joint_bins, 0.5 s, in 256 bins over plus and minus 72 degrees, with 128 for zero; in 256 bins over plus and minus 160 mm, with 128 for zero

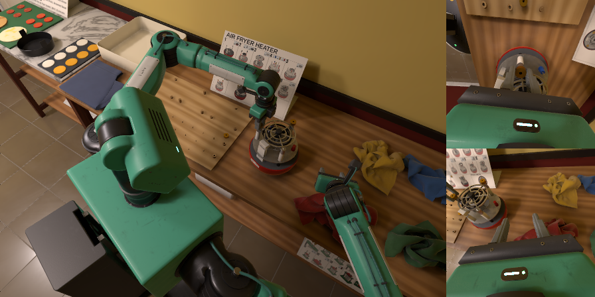R joints 69 69 -68 132 54 -51 39, 567 -216 1101, 69 42 -59, 52 -85 0, 52. L joints 99 31 -98 99 96 -85 166, 585 111 1046, 0 1 -100, 99 16 1, 24. Torso joints 676. Base. Camera -10 -323 1887, 40 43 -81, 74 -67 1

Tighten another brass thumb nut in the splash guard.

128 128 128 128 128 128 128 120 128 128 128 128 128 129 97 0 128 128 128 128
